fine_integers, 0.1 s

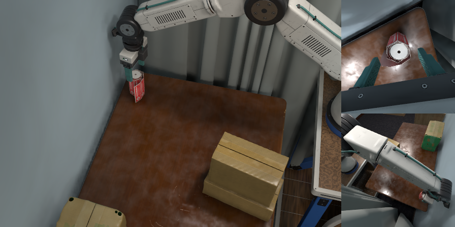R 989 -49 117, 0 0 -100, -21 -98 0, 76. Camera 615 960 1272, 14 -59 -80, -97 -24 0
98855,-4914,11738,31238,-3277,40,7644

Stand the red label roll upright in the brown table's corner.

97094,-4867,15217,31238,-3278,39,11000
